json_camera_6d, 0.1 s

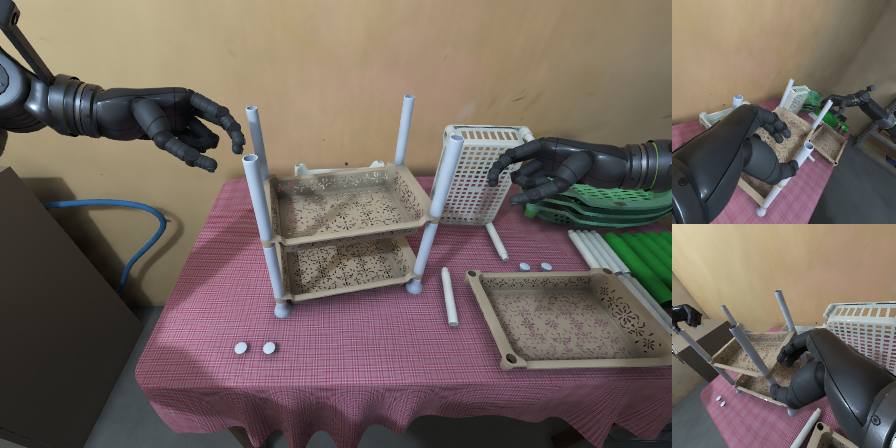R 256 -55 440, -84 52 18, -30 -71 63, 34, tips 15 23 124, 24 71 125, 6 71 125, -10 40 66, -21 39 59. L -146 -93 374, 78 62 7, -47 66 -59, 35, tips 15 -22 124, 24 -71 125, 6 -72 125, -10 -40 66, -21 -39 60. Base. Head 0 31. Camera 514, 0 -75 -66
{"right": {"position": [0.256, -0.055, 0.440], "rotation": [-0.452, -0.479, -0.752, -0.304, -0.710, 0.635], "gripper": 0.034, "thumb": [0.015, 0.023, 0.124], "index": [0.024, 0.071, 0.125], "middle": [0.006, 0.071, 0.125], "ring": [-0.010, 0.040, 0.066], "little": [-0.021, 0.039, 0.059]}, "left": {"position": [-0.146, -0.093, 0.374], "rotation": [0.414, -0.426, -0.804, -0.471, 0.656, -0.590], "gripper": 0.035, "thumb": [0.015, -0.022, 0.124], "index": [0.024, -0.071, 0.125], "middle": [0.006, -0.072, 0.125], "ring": [-0.010, -0.040, 0.066], "little": [-0.021, -0.039, 0.060]}, "base": [0.000, 0.000, 0.000], "head": [0.001, 0.549]}

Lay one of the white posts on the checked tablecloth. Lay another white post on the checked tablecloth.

{"right": {"position": [0.217, -0.079, 0.434], "rotation": [-0.391, -0.618, -0.683, -0.198, -0.668, 0.717], "gripper": 0.034, "thumb": [0.015, 0.022, 0.124], "index": [0.024, 0.071, 0.125], "middle": [0.006, 0.072, 0.125], "ring": [-0.010, 0.040, 0.067], "little": [-0.022, 0.039, 0.060]}, "left": {"position": [-0.147, -0.064, 0.394], "rotation": [0.366, -0.566, -0.739, -0.376, 0.636, -0.674], "gripper": 0.035, "thumb": [0.015, -0.023, 0.125], "index": [0.024, -0.072, 0.125], "middle": [0.006, -0.072, 0.125], "ring": [-0.010, -0.040, 0.066], "little": [-0.021, -0.039, 0.060]}, "base": [0.000, 0.000, 0.000], "head": [0.001, 0.550]}
